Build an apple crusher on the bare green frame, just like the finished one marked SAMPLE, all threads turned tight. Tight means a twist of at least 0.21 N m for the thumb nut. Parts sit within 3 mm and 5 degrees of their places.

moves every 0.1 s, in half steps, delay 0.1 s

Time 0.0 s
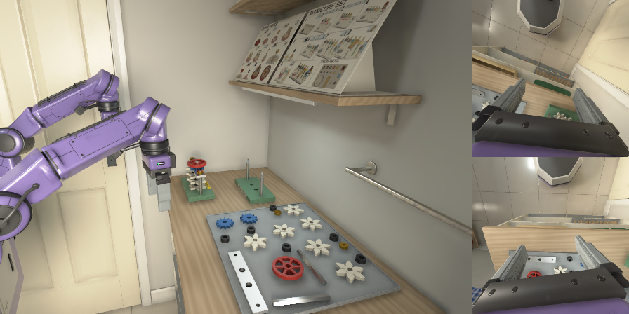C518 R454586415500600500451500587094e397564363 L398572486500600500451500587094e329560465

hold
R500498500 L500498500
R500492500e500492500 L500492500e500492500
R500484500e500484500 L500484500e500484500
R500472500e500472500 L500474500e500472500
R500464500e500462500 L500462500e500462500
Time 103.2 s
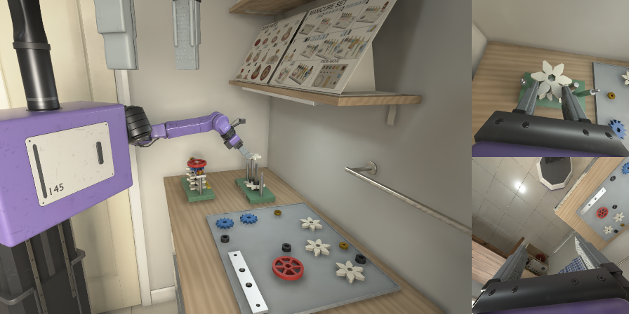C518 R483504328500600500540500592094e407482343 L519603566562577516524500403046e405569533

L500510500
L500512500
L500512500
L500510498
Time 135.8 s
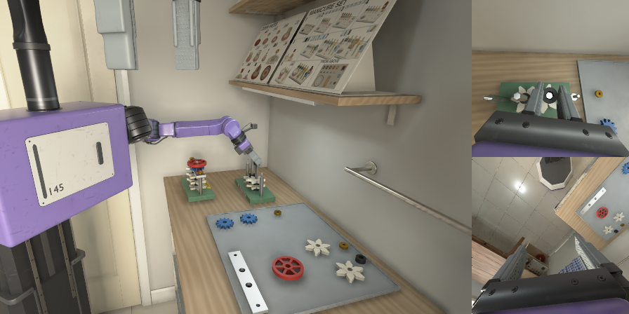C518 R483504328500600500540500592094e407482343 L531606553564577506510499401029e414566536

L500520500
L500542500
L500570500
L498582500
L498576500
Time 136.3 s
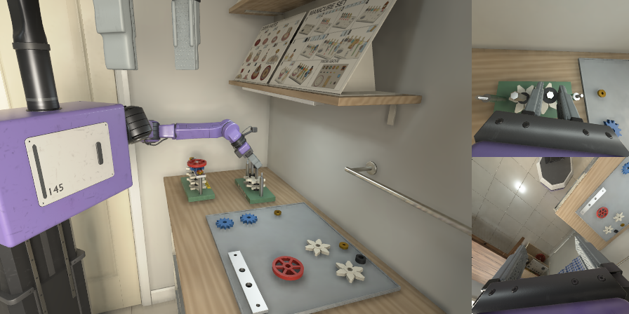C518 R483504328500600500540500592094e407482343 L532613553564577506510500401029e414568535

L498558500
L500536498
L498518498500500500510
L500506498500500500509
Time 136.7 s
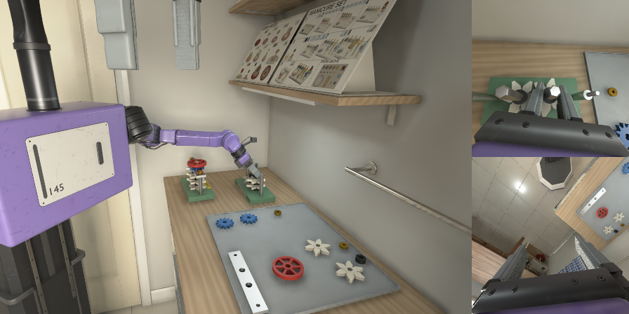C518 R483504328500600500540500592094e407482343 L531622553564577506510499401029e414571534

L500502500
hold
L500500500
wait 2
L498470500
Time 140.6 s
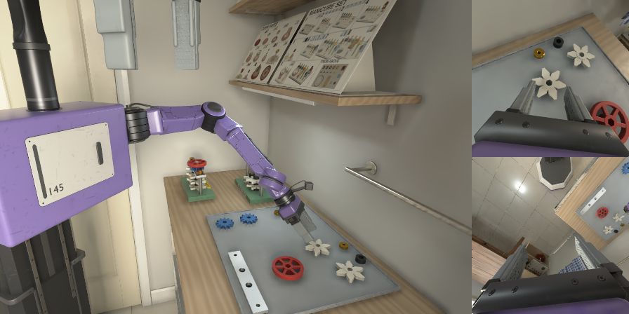C518 R483504328500600500540500592094e407482343 L566633448559577475461499408057e481547510

L500550502
L500546502
L500532502
L500518500
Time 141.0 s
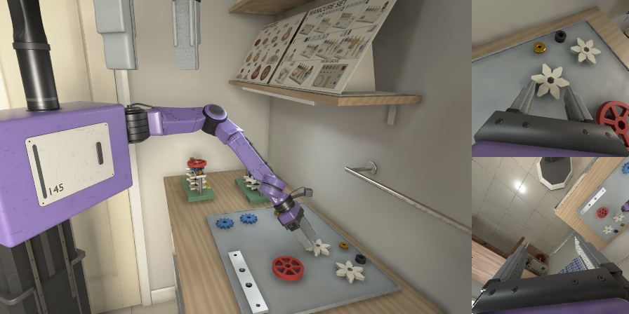C518 R483504328500600500540500592094e407482343 L566640448559577475461499408057e483550508

hold
hold
hold
L500500500502500500460
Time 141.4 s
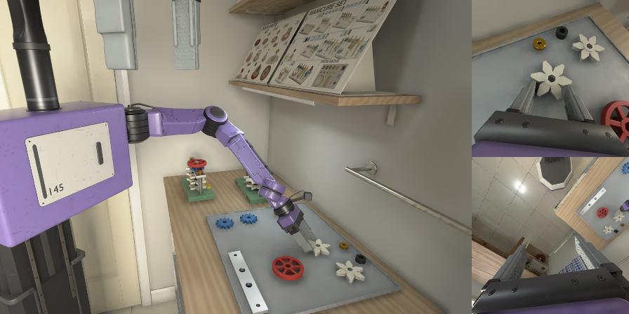C518 R483504328500600500540500592094e407482343 L566641448559577475461499408057e483550507

L500500500502500500460
L500500500500500500460
L500500500500500498490
L500500500500500498490
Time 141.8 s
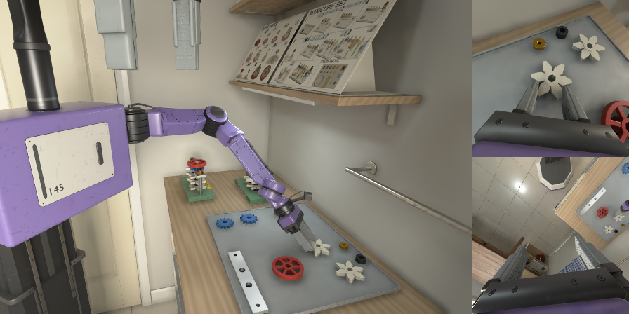C518 R483504328500600500540500592094e407482343 L566641448559577475461500408046e483550507

L500500500500500500490
hold
hold
hold
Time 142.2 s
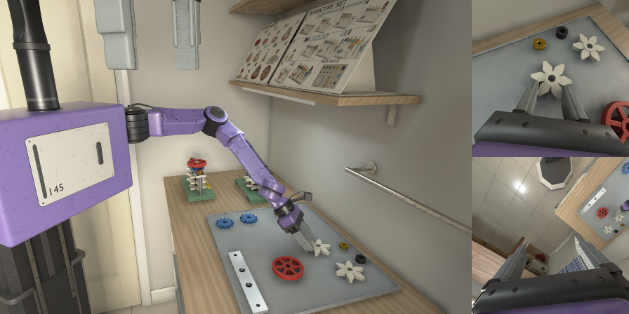C518 R483504328500600500540500592094e407482343 L566641448559577475461500408046e483550507

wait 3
L498472502
L499444506
L499418530
L495412558500496500500
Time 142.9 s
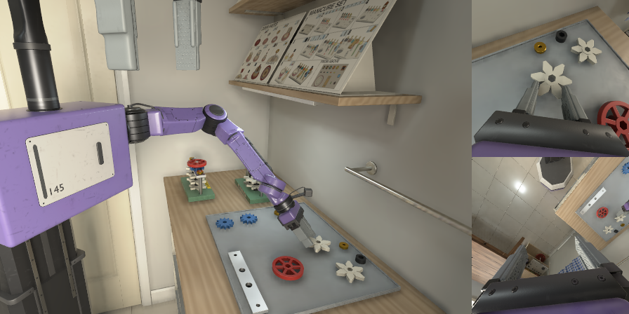C518 R483504328500600500540500592094e407482343 L566635449559577475461500408046e481547510

L491424596500490500500
L490440622500484500500
L488454640500480500500
L489460646500476500500
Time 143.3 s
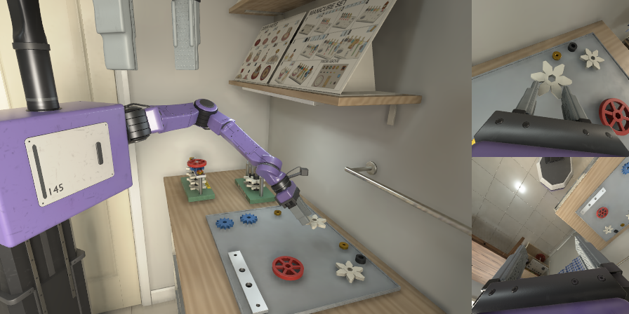C518 R483504328500600500540500592094e407482343 L565624467561577479468500405046e470545522

L485462645500476500500
L481460645500474500500
L473458644500474500500
L465458643500474500500
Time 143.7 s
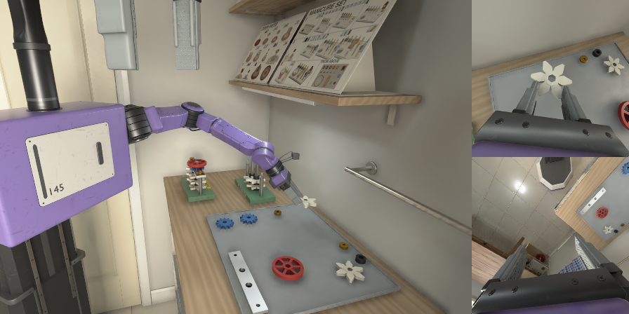C518 R483504328500600500540500592094e407482343 L562617490563577488481500402046e455550532

L456458640500474500500e401536535
L448460639502474500500e404532527
L438458634502476500500e403528521
L430458631502476500500e399522517
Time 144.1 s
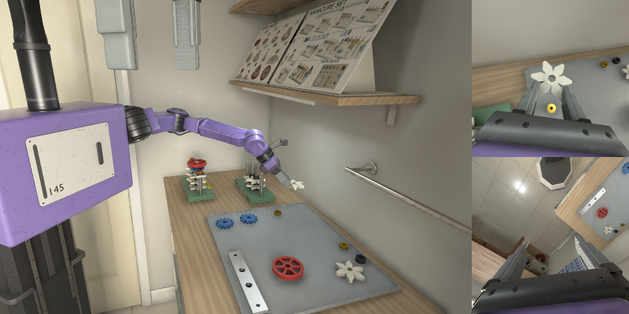C518 R483504328500600500540500592094e407482343 L554610512564576497495500400046e439556537

L423458626500474500500e398522510
L415460623500474500500
L412458619500474500500
L408460616500474502500
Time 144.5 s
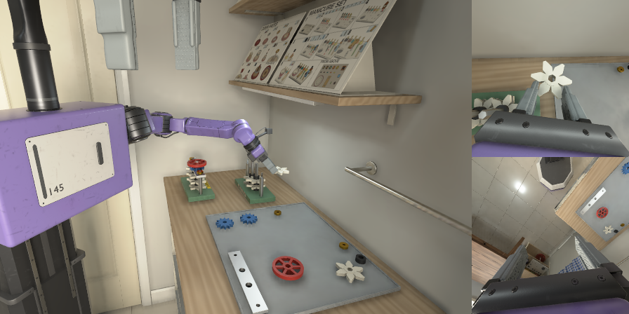C518 R483504328500600500540500592094e407482343 L541604532564576505509499400046e422559538

L410466618502474502500
L412476621502476502500
L419492622502480500500
L430504617500486500500
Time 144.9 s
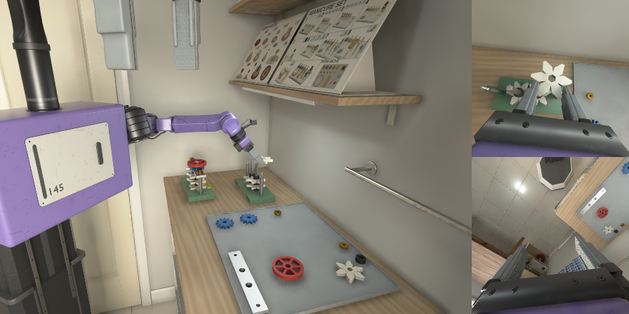C518 R483504328500600500540500592094e407482343 L527599551562577514522500402046e409561536

L447514596
L463516572500496500500
L479512542
L490506521
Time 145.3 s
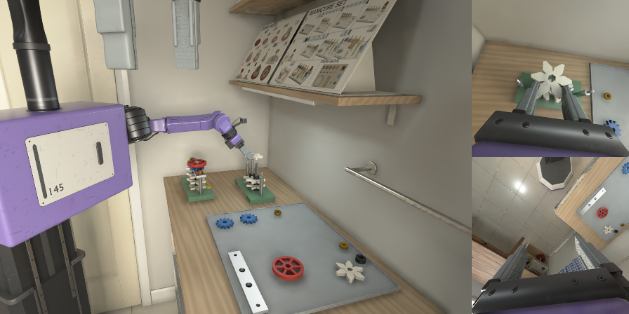C518 R483504328500600500540500592094e407482343 L520602565562577516525499403046e404562535

hold
hold
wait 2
L500502500
L500504500
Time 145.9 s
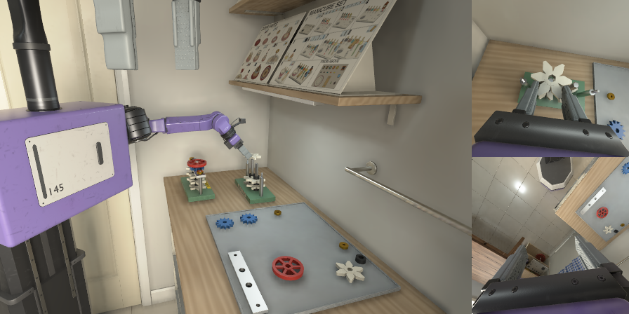C518 R483504328500600500540500592094e407482343 L519602566562577516526500403046e404562535

L500508500500500498500
L500510500
L500510500
L500510500
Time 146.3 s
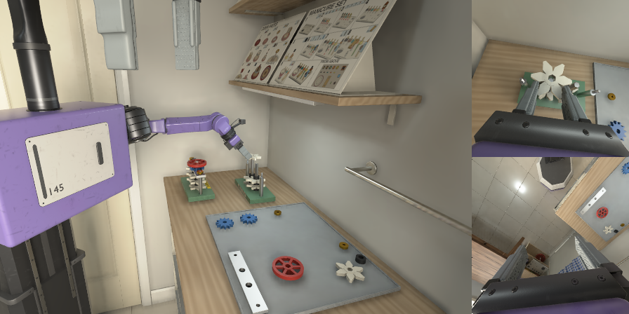C518 R483504328500600500540500592094e407482343 L519603566563576516526500403046e404563534

L500510500
L500510500
L500508500
hold
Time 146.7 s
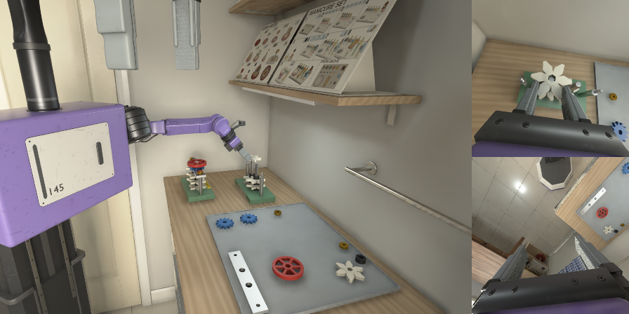C518 R483504328500600500540500592094e407482343 L519605566563576516526500403046e404564534

L500502498
hold
hold
hold
L500520500
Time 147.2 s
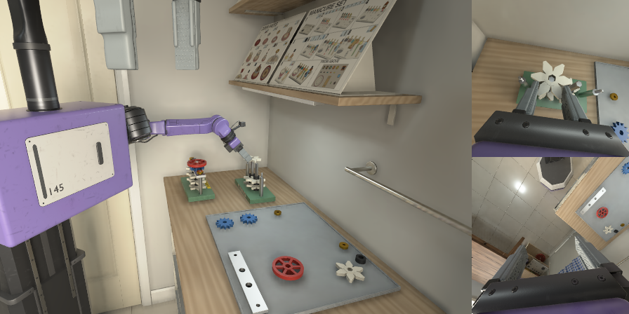C518 R483504328500600500540500592094e407482343 L519606566563576516526500403046e404564534

L498544500
L498570500
L498582500
L500574500
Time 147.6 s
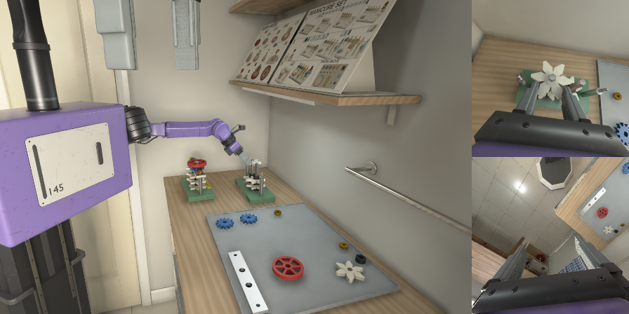C518 R483504328500600500540500592094e407482343 L519613566562576516526500403046e404567534

L500558500
L498536500
L498520500500500500510
hold
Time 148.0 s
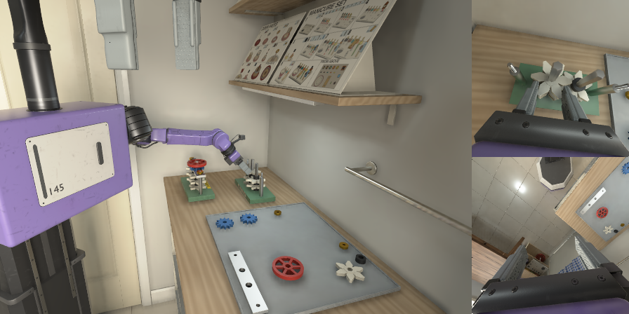C518 R483504328500600500540500592094e407482343 L519622566563576516526500403046e405569533

hold
hold
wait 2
L500474498
L500448498
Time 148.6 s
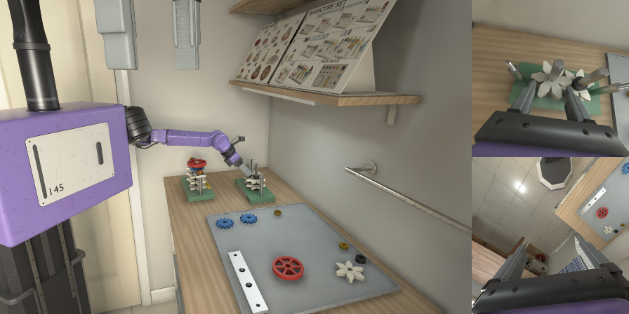C518 R483504328500600500540500592094e407482343 L519623566563576516526500403056e405569533

L500412500
L498392500
L500382500
L500388498
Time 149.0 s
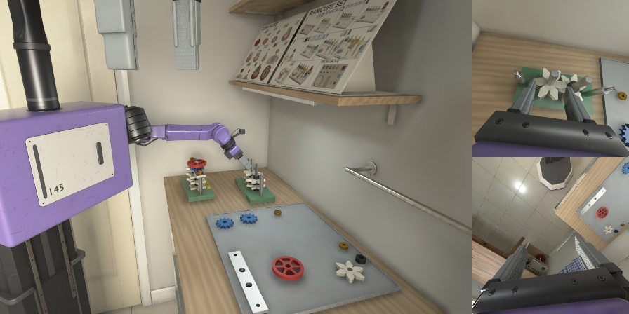C518 R483504328500600500540500592094e407482343 L519609566563576516526500403056e404564534

L502408498
L500430500
L500458500
hold
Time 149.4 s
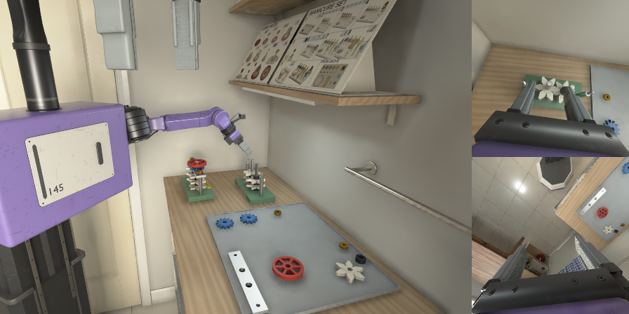C518 R483504328500600500540500592094e407482343 L519594566563576516526500403056e404560535

hold
hold
hold
B500500495
B500500481
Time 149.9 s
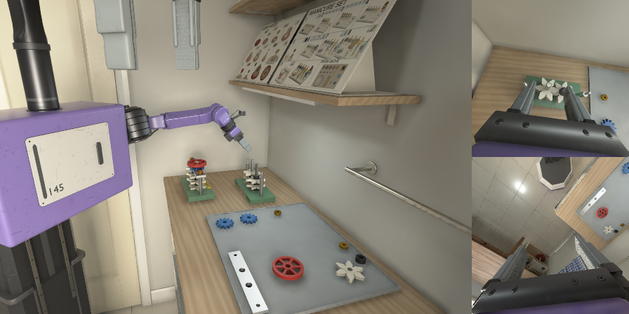C518 R483504328500600500540500592094e407482343 L519593566563576516526500403056e404560535

L502500498 B500500462
R498500496 L503498494 B500500447
B500500444
L501498494 B500500453
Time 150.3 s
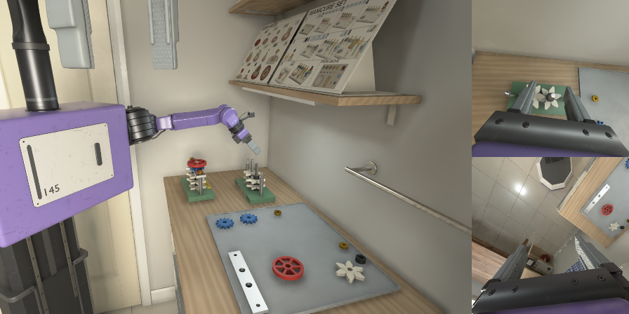C518 R473504318500600500549500587094e397482340 L535593550564576509515499401056e419560532

B500500471
L499502506
R501498508 L497502510
hold
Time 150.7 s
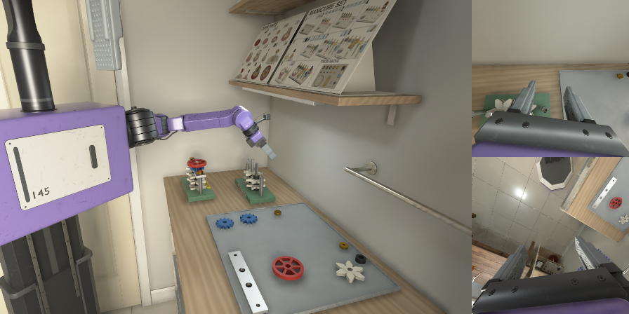C518 R465504311500600500556500583094e393482339 L544593538564576505508500400056e425560529

hold
hold
hold
hold
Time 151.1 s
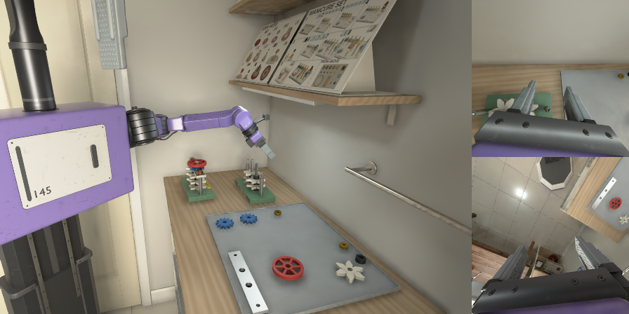C518 R466504312500600500555500583094e394482340 L543593539564576505508500400056e425560530

hold
hold
hold
hold
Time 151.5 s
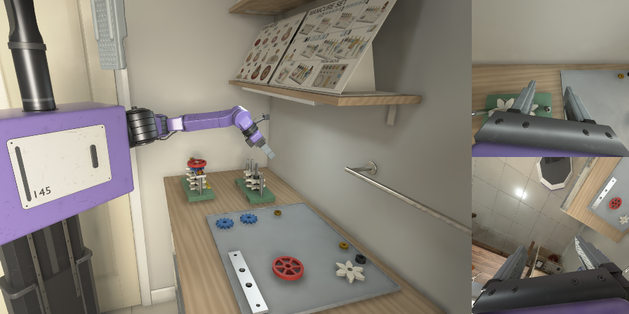C518 R466504312500600500555500583094e394482339 L543593539564576505508500400056e425560530

L505506470
L513512441
L523522402
L530528379
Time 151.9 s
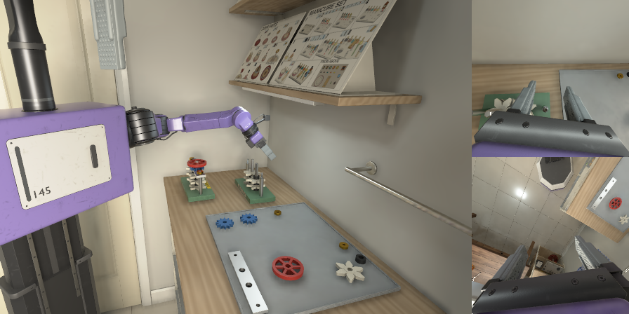C518 R465504312500600500555500583094e394482339 L544594534565576505508500400056e426560530

L536532363502504498500
L537534357502506498500
L539534356502512496500
L541534358502514496500
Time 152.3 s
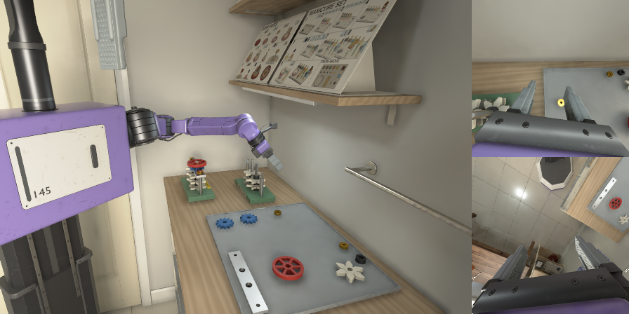C518 R466504312500600500555500583094e394482340 L550599512565576505506501400056e434560530

L543536358504514496500
L544538360504514496495
L549538359504512498500
L552540361502512498493
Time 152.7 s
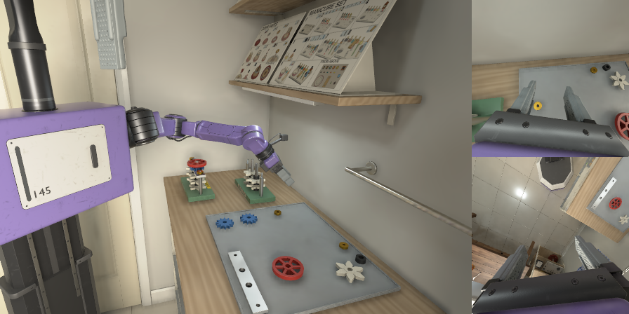C518 R465504312500600500555500583094e394482340 L557606490567575501499503400051e449559528

L554542363
L556544368500506498496
L559544370500504500500
L563544372
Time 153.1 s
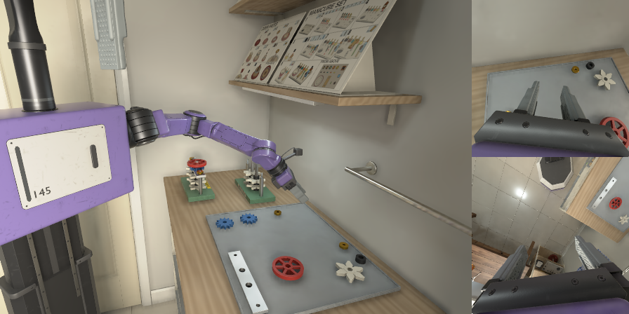C518 R466504312500600500555500583094e394482340 L566613467567574499494504400043e470552520

L569546375498500502500
L573548378498498502500e619458377
L574550380496496504500
L574552380496494504497
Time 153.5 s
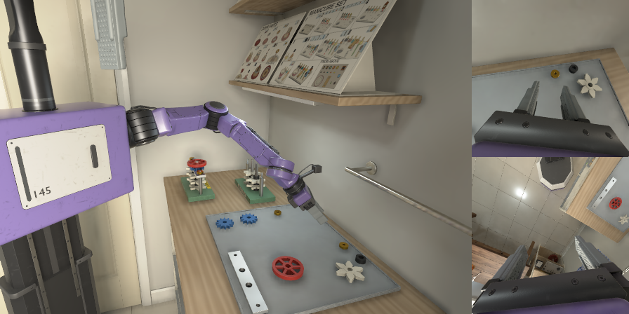C518 R466504312500600500555500583094e394482340 L578620447566575499494503400043e491544500

L576552382494494503500
L579552390496494504500
L583548425496496504500
L582544467
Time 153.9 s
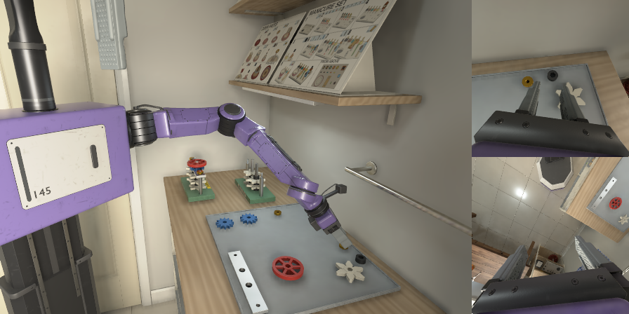C518 R466504312500600500555500583094e394482340 L591629429565576499498501400040e502547476

L569532512
L552520536
L530508536
hold
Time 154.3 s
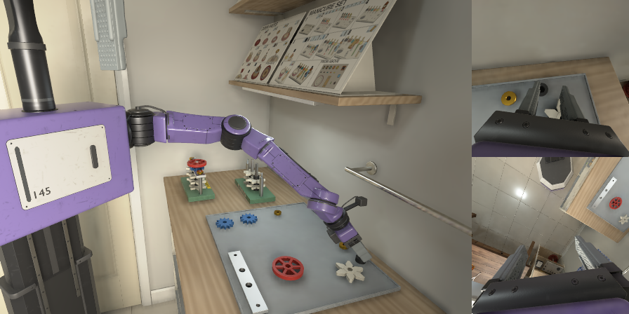C518 R466504312500600500555500583094e394482340 L601635429564577499498500400040e503553468

hold
L502498502
hold
hold
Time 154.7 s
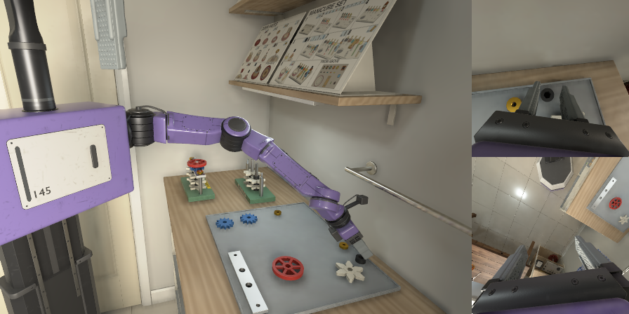C518 R465504312500600500555500583094e394482339 L603635431564577499498500400040e503553469

L502514502
L502528504500502498500
L502538502
L502534500
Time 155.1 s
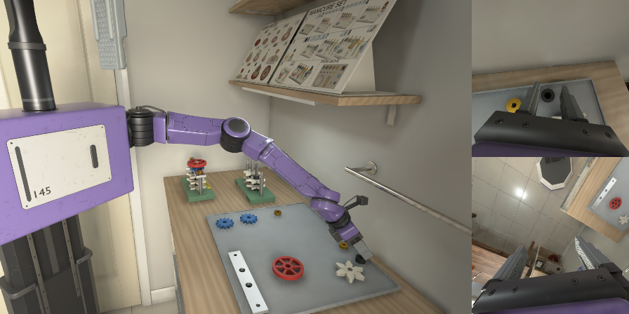C518 R465504312500600500555500583094e394482339 L603637431564577499498500400040e503556468

L500526500
L500514500
hold
L500502500
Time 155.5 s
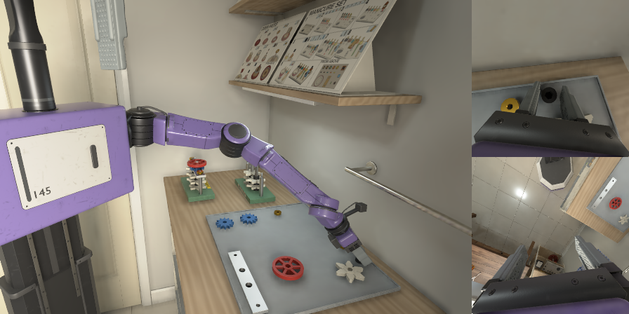C518 R466504312500600500555500583094e394482339 L603641431565576498497500400040e503558466

hold
L500500500500500500460
hold
hold
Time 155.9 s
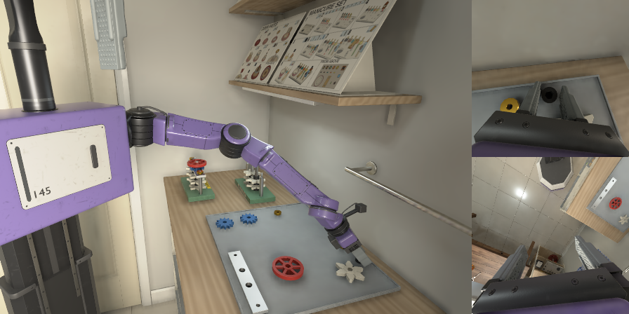C518 R466504312500600500555500583094e394482339 L603641431565576498497500400029e503558466

hold
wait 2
L494478497
L484458496
L455452489500502500500
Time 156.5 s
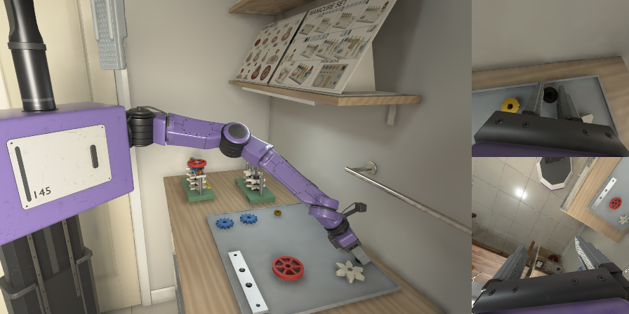C518 R466504312500600500555500583094e394482339 L603639431565576498497500400029e503556468

L423460485500504502500
L407462505500506502500
L407454536500508502500
L421444573500510500500
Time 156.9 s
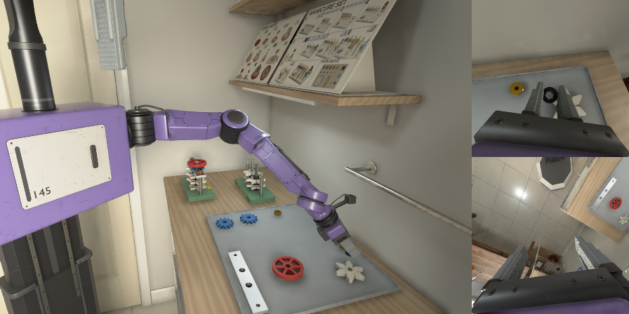C518 R466504312500600500555500583094e394482339 L590632431565576497495500400028e500547481

L433436595500514500500
L443430608500516500500
L447428613500516502500
L449426613500516502500
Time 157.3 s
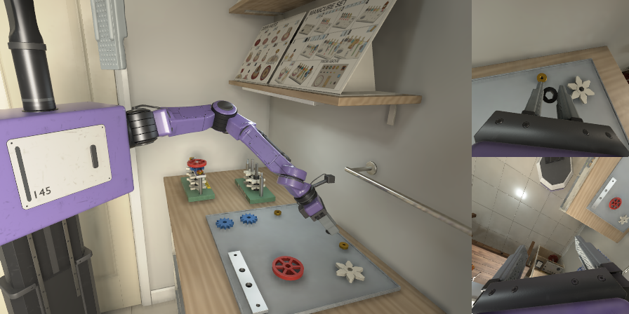C518 R466504312500600500555500583094e394482339 L580620447564576491487500401029e488544504

L449428613500516502500
L449428613500516500500e376558594
L448432617500516500500e376558576
L448434619500516500500e380550561
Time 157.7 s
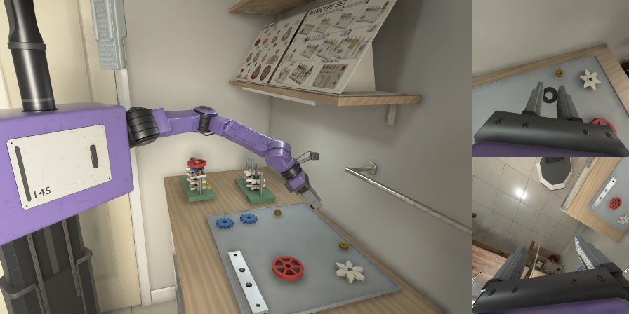C518 R466504312500600500555500583094e394482339 L571609466563576486478500402028e468553521

L448438623500516500500e388544545
L446442623500516500500e393532536
L445446627500516500500e400528527
L445450627500516500500
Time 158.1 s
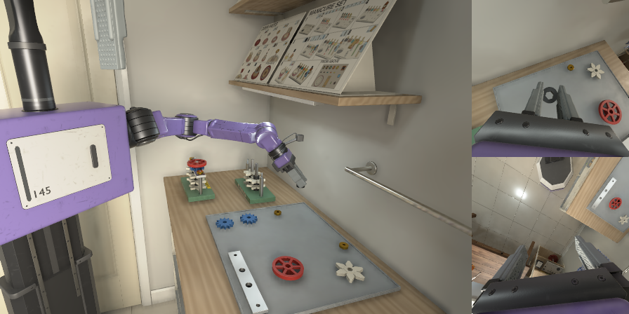C518 R466504312500600500555500583094e394482339 L563599485562576480469500405028e450559527

L445454630500516500500
L443460630500516500500
L442466632502516500500
L442472632500516500500
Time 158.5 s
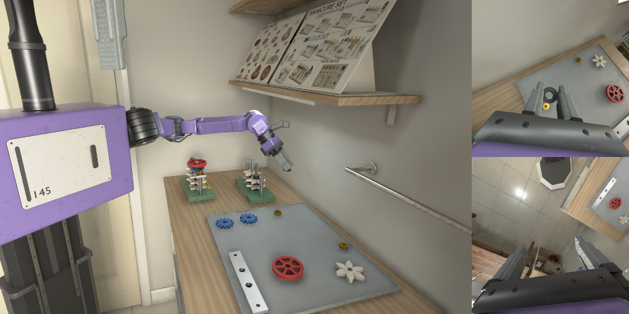C518 R466504312500600500555500583094e394482339 L553592506560576474461500408029e438562529

L442478632500516500500
L440482634500516500500
L440484634500516500500
L440486634500516500500
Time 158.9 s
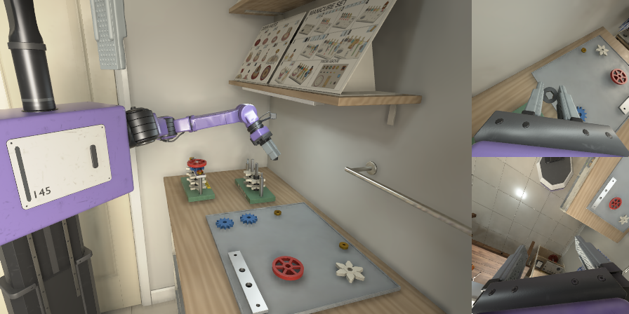C518 R466504312500600500555500583094e394482339 L544589528558576469453500412028e431562529

L440490632500516500500
L443506630502514500500
L443522626502512500500
L448544617502510500500
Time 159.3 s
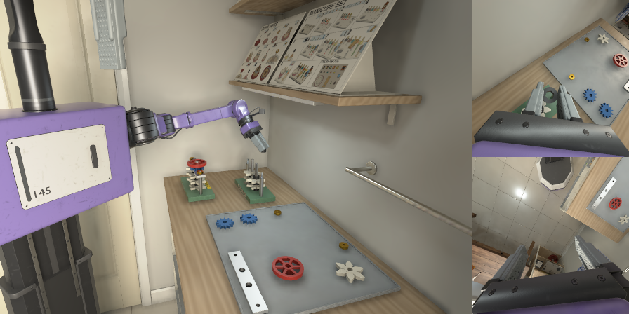C518 R465504312500600500555500583094e394482339 L534589549555576465446500416029e430559530

L454560603
L464562580
L475554558
L486532533
